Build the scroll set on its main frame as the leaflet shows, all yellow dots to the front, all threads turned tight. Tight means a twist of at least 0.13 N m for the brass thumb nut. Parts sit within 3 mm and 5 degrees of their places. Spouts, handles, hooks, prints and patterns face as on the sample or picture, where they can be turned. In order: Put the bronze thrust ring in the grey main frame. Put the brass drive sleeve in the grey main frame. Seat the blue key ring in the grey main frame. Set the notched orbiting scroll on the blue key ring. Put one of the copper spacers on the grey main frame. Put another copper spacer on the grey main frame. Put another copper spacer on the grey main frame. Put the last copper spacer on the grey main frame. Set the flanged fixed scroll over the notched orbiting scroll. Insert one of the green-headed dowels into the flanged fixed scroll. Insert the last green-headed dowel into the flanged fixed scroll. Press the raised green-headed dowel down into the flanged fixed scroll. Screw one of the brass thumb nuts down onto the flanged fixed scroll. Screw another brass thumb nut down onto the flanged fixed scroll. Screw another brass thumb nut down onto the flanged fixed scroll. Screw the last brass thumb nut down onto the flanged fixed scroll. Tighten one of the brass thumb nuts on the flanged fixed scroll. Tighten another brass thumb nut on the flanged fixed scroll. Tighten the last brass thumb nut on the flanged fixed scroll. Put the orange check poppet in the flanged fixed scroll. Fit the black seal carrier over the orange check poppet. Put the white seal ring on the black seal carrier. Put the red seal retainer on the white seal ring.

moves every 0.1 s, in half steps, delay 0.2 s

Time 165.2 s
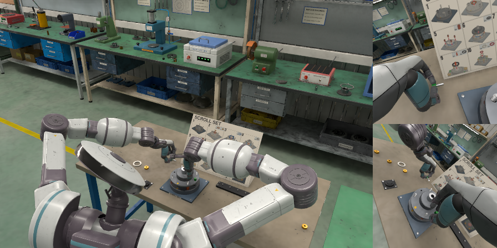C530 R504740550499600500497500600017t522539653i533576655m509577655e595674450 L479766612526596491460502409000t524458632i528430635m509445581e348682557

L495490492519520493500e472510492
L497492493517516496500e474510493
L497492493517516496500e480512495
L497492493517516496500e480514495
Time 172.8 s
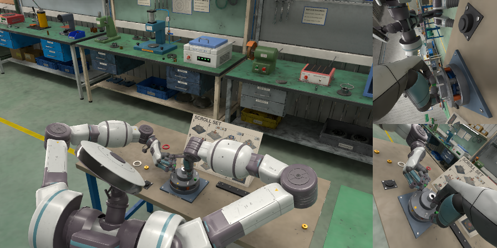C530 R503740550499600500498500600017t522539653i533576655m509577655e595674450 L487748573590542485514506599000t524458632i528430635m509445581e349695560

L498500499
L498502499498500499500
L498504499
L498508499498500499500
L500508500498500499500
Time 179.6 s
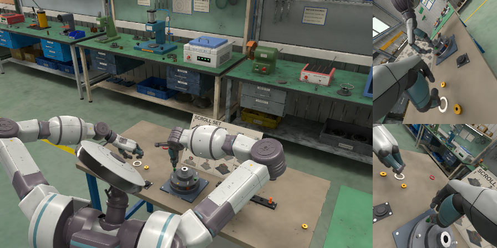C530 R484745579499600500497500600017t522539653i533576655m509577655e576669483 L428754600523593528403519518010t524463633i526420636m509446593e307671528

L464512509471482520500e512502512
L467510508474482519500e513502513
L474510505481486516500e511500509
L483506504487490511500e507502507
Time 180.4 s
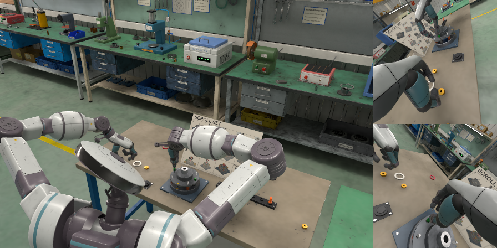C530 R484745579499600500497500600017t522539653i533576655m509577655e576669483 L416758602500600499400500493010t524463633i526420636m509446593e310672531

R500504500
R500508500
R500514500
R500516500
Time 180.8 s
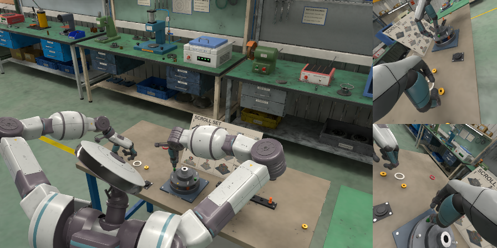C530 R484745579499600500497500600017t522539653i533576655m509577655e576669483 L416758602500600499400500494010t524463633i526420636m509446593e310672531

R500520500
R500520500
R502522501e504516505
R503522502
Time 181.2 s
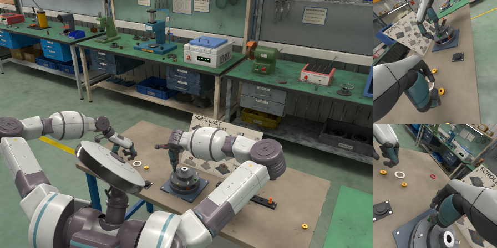C530 R484748579499600500497500600017t522539653i533576655m509577655e576670483 L416758602500600499400500494010t524463633i526420636m509446593e310672531

R504520500
R506522501
R505522503t498499501
hold
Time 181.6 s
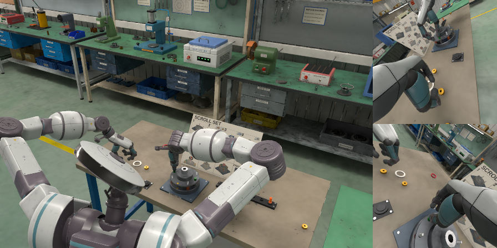C530 R484749579499600500497500600016t522540652i533576655m509577655e576672484 L415758601500600499400500494010t524463633i526420636m509446593e310672531

hold
R502500501t498494501i500504500m500504500 L502500504e497506501
R500476500t497489501i500507500m500507500 L502496504e493514500
R503448499502500501500m500506500 L501488503e493514500
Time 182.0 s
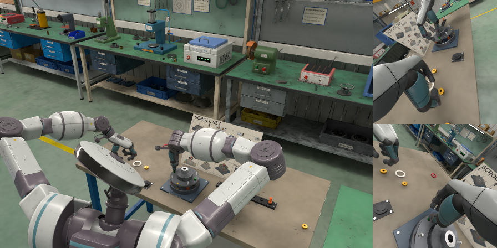C530 R484749579499600499497501600017t522540653i533577655m509577655e576672484 L416758601500600499400500494010t524463633i526420636m509446593e310672531

R507430493t500496500 L498480499e492510498
R526436481t501501500 L499476497e494508499
R549456469 L501478498e494508499
R576482457500502500500 L500486500e494510499
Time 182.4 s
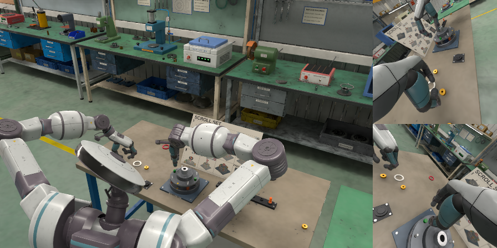C530 R485739579498600500497500600032t520531654i533583655m509583655e577668481 L416755602500600499400500494010t524463633i526420636m509446593e309674531

R592502449500504500500 L502490501e494510499
R601512442 Le497508501
R600510440500504500500
R600512440e551540398
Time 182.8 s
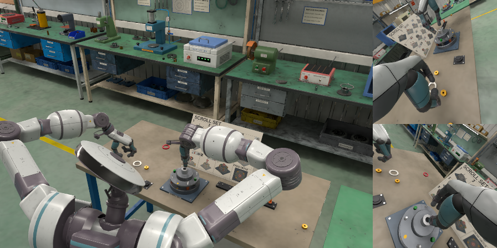C530 R501736570498600501499499600031t521533654i534583655m509583655e586669467 L416752602500600499400500494010t524463633i526420636m509446593e307676531

R599510441498504499500e547544397
R602512441e540548396
R602512441498502499500e534552394
R599512441498502499500
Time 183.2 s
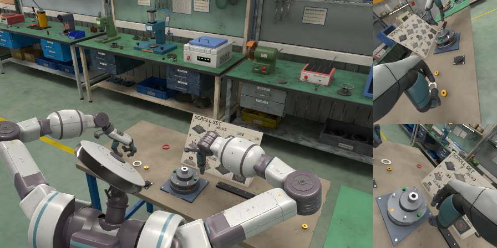C530 R525739556499600501502499600031t521533654i534583655m509583655e599680440 L416752602500600499400500494010t524463633i526420636m509446593e307676531

R599512441500504500500
R599510441500504500500
R600512440498504499500
R601514442
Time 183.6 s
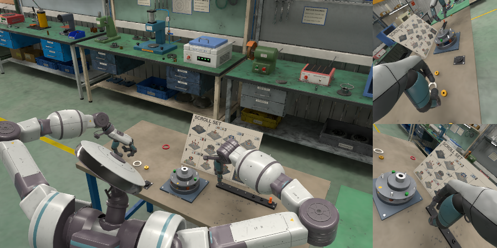C530 R545741545499600501504499600030t521533654i534583655m509583655e604691418 L416752602500600499400500494010t524463633i526420636m509446593e307676531

R601518442498504499500
R599520441
R599524441
R599526441500502500500
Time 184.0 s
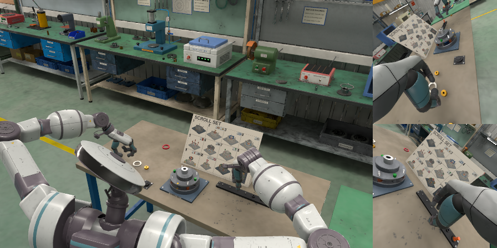C530 R564744534499600501506499600030t521533654i534583655m509583655e605700403 L416752602500600499400500494010t524463633i526420636m509446593e307676531

R598524443500504500500
R598524443498504499500
R598524443499504497500e481544439
R599524441e478538440
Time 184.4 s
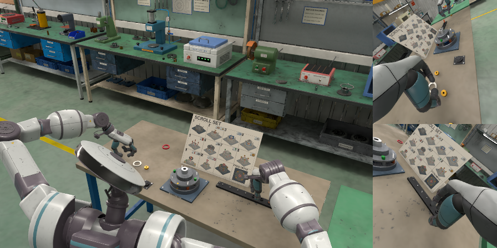C530 R584749523499600501508499600030t521533654i534583655m509583655e603713386 L416752602500600499400500494010t524463633i526420636m509446593e307676531

R599526441498504499500
R599524441
R598524443500504500500
R598524443
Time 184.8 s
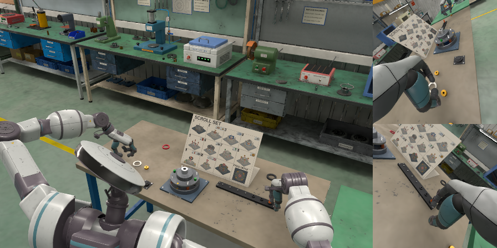C530 R604754511499600501510499599030t521533654i533583655m509583655e598722374 L416752602500600499400500494010t524463633i526420636m509446593e307676531

R596526444499504497500
R585526449e488516478
R570528458e490508482
R547522473500502500500
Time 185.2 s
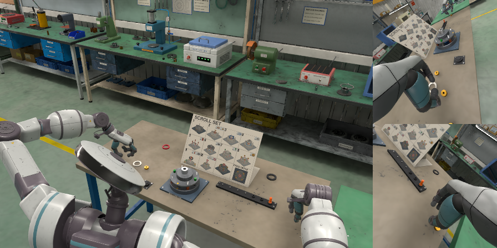C530 R626760498500600501512499599030t521533654i533583655m509583655e594729366 L416752602500600499400500494010t524463633i526420636m509446593e307676531

R523518486
R508510495
hold
hold
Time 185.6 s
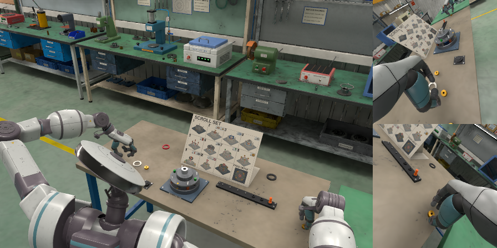C530 R633764494500600501513499599030t521533654i533583655m509583655e593730364 L416752602500600499400500494010t524463633i526420636m509446593e307676531

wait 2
L503498499499500497500
L508496498500500496500
L514494497500502493500e498502499
L520490494500502488500e500500500
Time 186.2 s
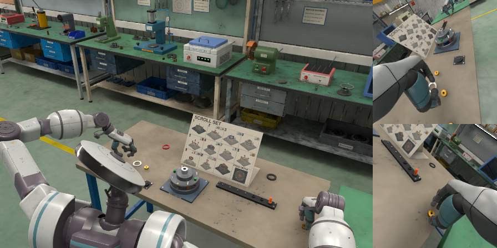C530 R633764494500600501513499599030t521533654i533583655m509583655e593730364 L416752602501600499400501494010t524463633i526420636m509446593e307676531

L525488494500502484500e498502499
L529484494500502481500e497502498
L533482497502502478500e497502498
L537476497501500475500e495502497
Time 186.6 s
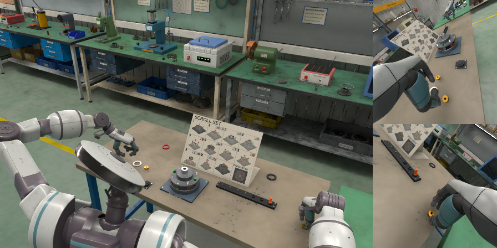C530 R633764495500600501513499599030t521533654i533583655m509583655e593730364 L420750601508600499400508495010t524463633i526420636m509446593e307677530

L539472498502498473500e495504497
L539468501503496472500e495504497
L539466505504494470500e493506496
L539464510505490468500e493506496
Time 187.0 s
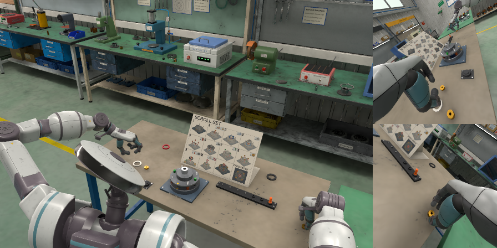C530 R633764494500600501513499599030t521533654i533583655m509583655e593730364 L428746600524597500403524495010t524463633i526420636m509446593e307677530

L536464515504488470500e493506496
L531464522504484470500e493506496
L524466526505480473500e493506496
L518470532504478474500e491506495
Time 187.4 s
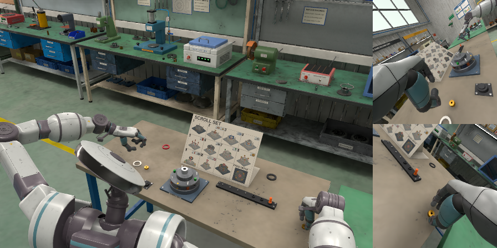C530 R633764494500600501513499599030t521533654i533583655m509583655e593730364 L437738602543590506411544491010t524463633i526420636m509446593e306677529

L510474537505474477500e491506495
L504482540503472480500e490508494
L495490542501470487500e490508494
L487500541498468492500e488510493
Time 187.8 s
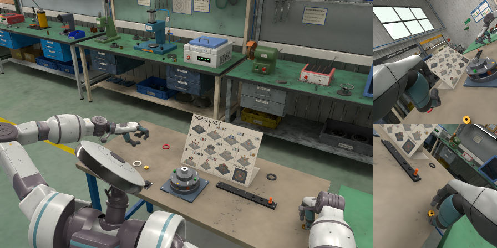C530 R633764494500600501513499599030t521533654i533583655m509583655e593730364 L441731609557581516422559479010t524463633i526420636m509446593e305677529

L480508540496466495500e490510494
L476518535494468501500e490510494
L471526532492470505500
L468530525491472511500e491506495
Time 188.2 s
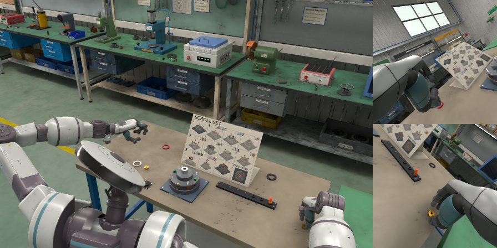C530 R633764494500600501513499599030t521533654i533583655m509583655e593730364 L439730618557577528432563463010t524463633i526420636m509446593e303678527

L465536519489474514500e495504497
L462540512487476520500e493500493
L461544502487480525500e493502493
L465534492487486525500e494500494
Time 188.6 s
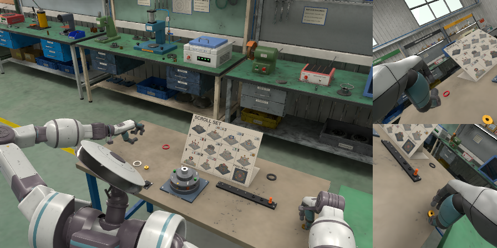C530 R633763494500600501513499599030t521533654i533583655m509583655e593730364 L431738624544583533438555444010t524463633i526420636m509446593e302680526

L467532485486492527500e496498495
L470530477483498527500e498496496
L474526470484502526500e499498497
L477520465484506526500e498496496
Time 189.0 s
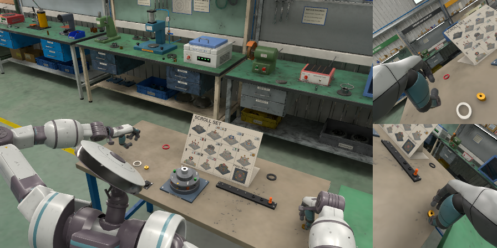C530 R633764494500600501513499599030t521533654i533583655m509583655e593730364 L423745622527592527435538434010t524463633i526420636m509446593e300680525

L479520461484508523500e499494497
L483516459483512520500e498494496
L486514458485512517500e499496497
L489510460484514514500e498500499
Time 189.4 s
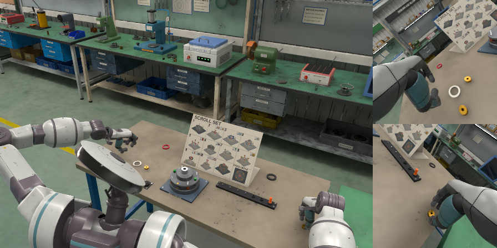C530 R633763494500600501513499599030t521533654i533583655m509583655e593730364 L418750614512598516427519434010t524463633i526420636m509446593e300679524

L492506463485512512500
L492504467487512511500
L494504471490510508500
L496502479492508505500
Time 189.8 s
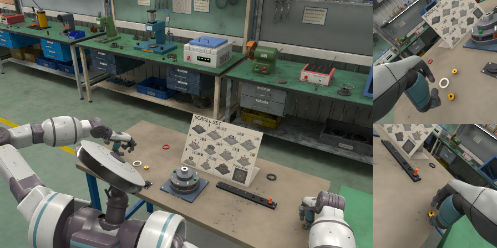C530 R633763494500600501513499599030t521533654i533583655m509583655e593730364 L416752606505600506421507439010t524463633i526420636m509446593e300679524

L498500485495506504500
L498500492496504502500
hold
hold
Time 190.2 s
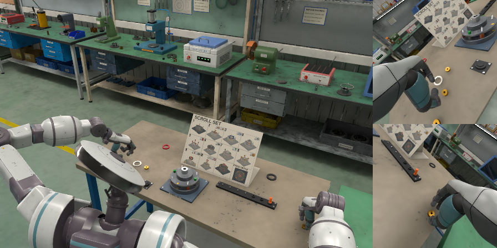C530 R633764494500600501513499599030t521533654i533583655m509583655e593730364 L415752601500600501417500444010t524463633i526420636m509446593e299680524

hold
Lt500501502i500498503m500500501
Lt501510511i500487513m499498516
Lt501528519i500468519m498483541
Lt500540517i505458514m499447556
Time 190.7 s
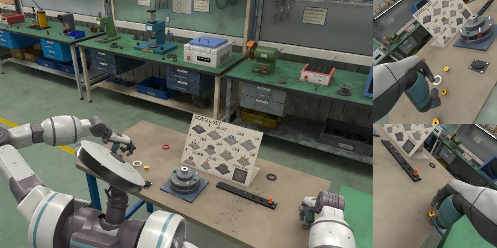C530 R633764494500600501513499599030t521533654i533583655m509583655e593730364 L415752601500600500417500444011t524463634i526420636m509446593e299680524

Lt500539507m501436543
Lt497524500i507486500m502443520
Li504493499m502469503
Lt497504499i503496499m501486500
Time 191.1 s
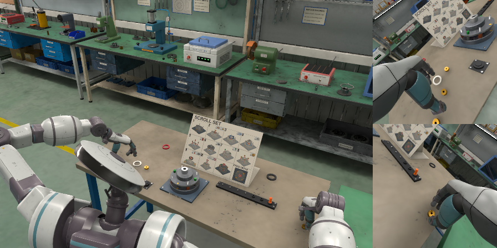C530 R633764494500600501513499599030t521533654i533583655m509583655e593730364 L415752601500600500417500444093t524502654i529377655m507401651e299680524

hold
Lt500501500
Lt500496501i500501500
Lt500492502i500504501m500504500
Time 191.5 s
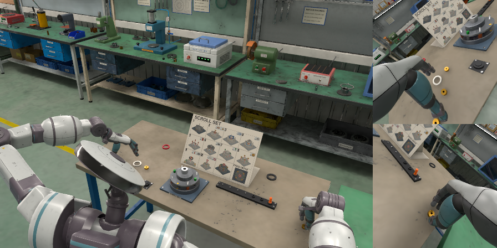C530 R633764494500600501513499599030t521533654i533583655m509583655e593730364 L415752601500600500417500444119t521514652i534370654m509370655e299680524

L502502501t500489502i500507501m500507500
L502514501t500488501i500509501m500510500e500520507
L504530500t500491500i500510500m500511500e496536510
L504544500i500510500m500511500e499544513
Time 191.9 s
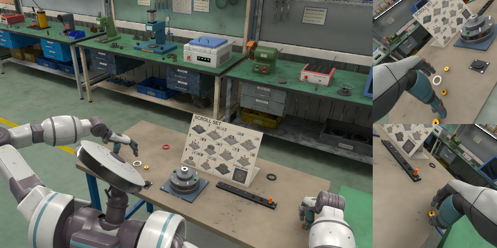C530 R633764494500600501513499599030t521533654i533583655m509583655e593730364 L415753601500600500417500445106t521504654i534378655m509376655e299681525

L506550501i500509499m500511499e498538511
L503544502t500500498i500510500m500511500e498532508
L503532499t500496499i500510500m500511500e497528505
L500514500t500492500i500511500m500511500e500520504
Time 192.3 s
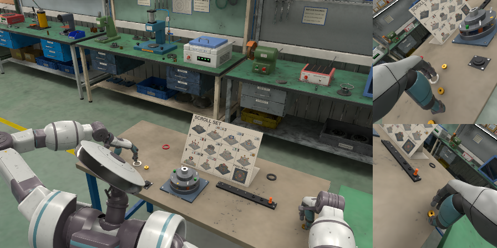C530 R633764494500600501513499599030t521533654i533583655m509583655e593730364 L416762601500600500417500445087t521497654i533391655m509391654e299689527

Lt500490500i500511500m500511500
Lt500489500i500511500m500511500
Lt500490500i500511500m500511500
Lt500490500i500511500m500511500
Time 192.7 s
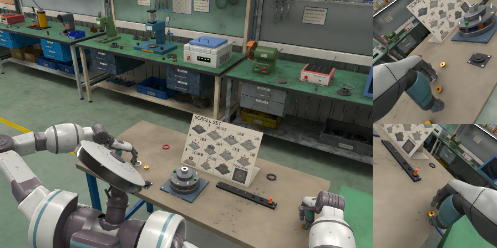C530 R633763494500600501513499599030t521533654i533583655m509583655e593730364 L416764601500600500417500445066t521489654i533403655m509403654e299691527

Lt500490500i500506500m500505500
Lt500490500i500505500m500505500
Lt500489500m500503500
Lt500496499i500505499m500504499
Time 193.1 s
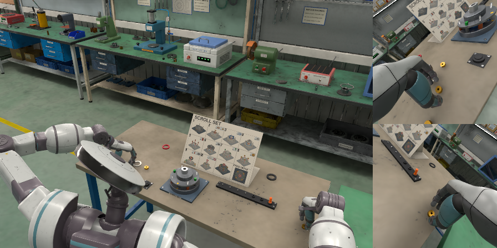C530 R633764494500600501513499599030t521533654i533583655m509583655e593730364 L416764601500600500417500445042t521477654i533414655m509414655e299691527

Lt501485496i499509497m500509497
Lt500499500i501500500m500501500
L500506500t500496500i500500501m500501500
L500512500t501490498i500503500m500503499e501512503
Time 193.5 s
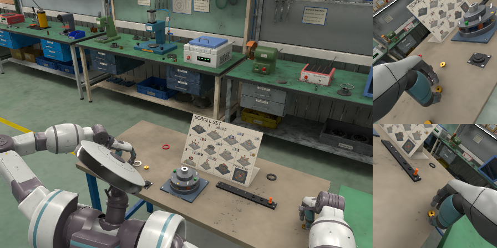C530 R633764494500600501513499599030t521533654i533583655m509583655e593730364 L416764601500600500417500445023t522464652i533422653m509421653e299691527

L501520498t500502501i500498501m500497501e501522506
L501524498i500496500e501524506
L500522500500500500500
L500516500i500498500
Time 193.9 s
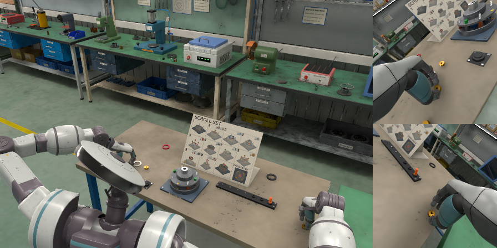C530 R633763494500600501513499599030t521533654i533583655m509583655e593730364 L416768601500600500417500444025t522464653i533419655m509418654e298694528

L502506501
hold
hold
hold
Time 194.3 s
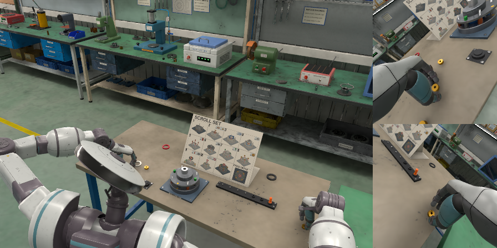C530 R633764494500600501513499599030t521533654i533583655m509583655e593730364 L416770601500600500417500444030t521467653i533417655m509417655e299695528

Lt500495500i500503500m500503500
Lt500494500i500505500m500505500
Lt500494500i500505500m500505500
Lt500495500i500505500m500505500
Lt500495500i500505500m500505500
Lt500495500i500505500m500505500
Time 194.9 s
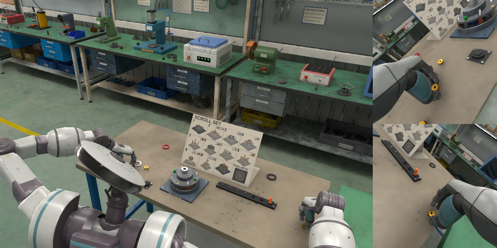C530 R633764494500600501513499599030t521533654i533583655m509583655e593730364 L416770601500600500417500444021t522462654i533421655m509421655e299695528

Lt500498499i500501499m500501499
Lt500494498i500502499m500502499
Lt501490497i499503499m500503498
Lt501490497i499504499m500504498
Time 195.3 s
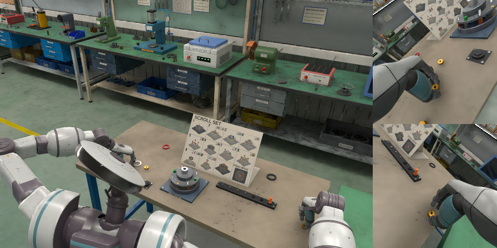C530 R633764494500600501513499599030t521533654i533583655m509583655e593730364 L416770601500600500417500444016t521461654i534424655m509424655e299695528

L500498500t501490497i499505498m500505498
L500494500i499506498
L504486500
L516478500
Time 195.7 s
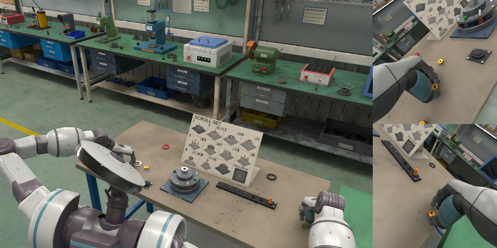C530 R633764494500600501513499599030t521533654i533583655m509583655e593730364 L416770601500600500417500444015t522459653i534424654m509424654e299695528

L536470499
L559466499
L581462498500502500500e552468541
L594462499e567460548
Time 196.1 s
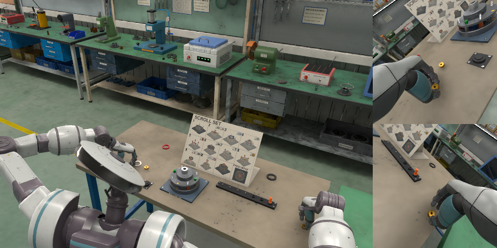C530 R633763494500600501513499599030t521533654i533583655m509583655e593730364 L419766601500600500417500444015t522459653i534424654m509424654e300694530

L602460499500502500500e576456549
L603462497
L602460494500502500500
L600464491e575468539
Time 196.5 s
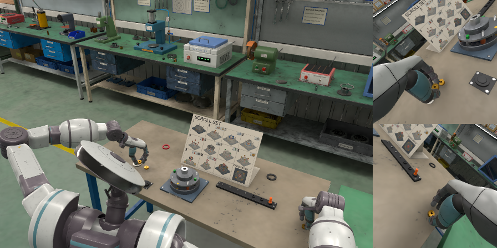C530 R633764494500600501513499599030t521533654i533583655m509583655e593730364 L437758601500600499416499445015t522459653i534424654m509424654e313687539

L598468482e573466533
L597474468501502498500e574466529
L596480458e571470525
L595482453500502500500e575468523
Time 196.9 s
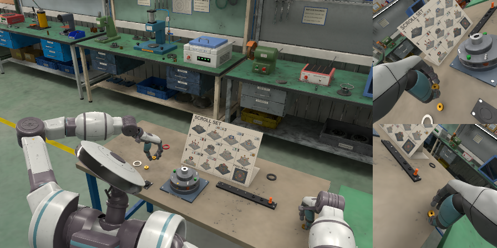C530 R633763495500600501513499599030t521533654i533583655m509583655e593730364 L460750599499600499416499446015t522459653i534424654m509424654e333678549

L594482450500502500500e576472521
L595484448e576474518
L586488452501502498500e573476514
L572494460e564480511
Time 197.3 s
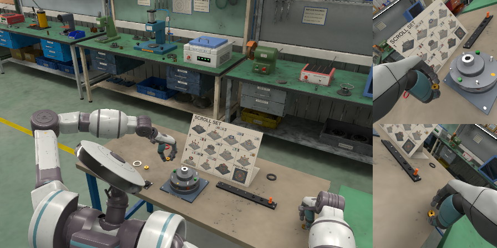C530 R633763494500600501513499599030t521533654i533583655m509583655e593730364 L477747590499600499415499447015t522459653i534424654m509424654e344673552

L553500471e547488508
L531508484
L513508494
hold
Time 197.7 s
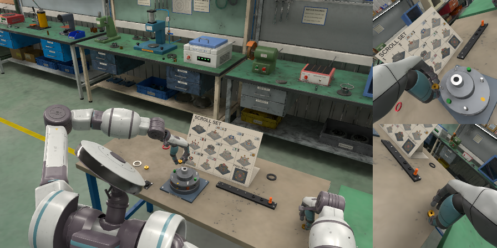C530 R633764494500600501513499599030t521533654i533583655m509583655e593730364 L493746582499600500415499448015t522459653i534424654m509424654e359669555

hold
hold
R500500500 L500500500500502500500
hold
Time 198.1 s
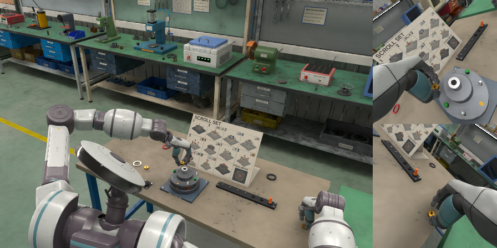C530 R633764495500600501513499599030t521533654i533583655m509583655e593730364 L494747581500600500415500448015t522459653i534424654m509424654e359669556

hold
L498500499
L498502499
L498504499501500498500
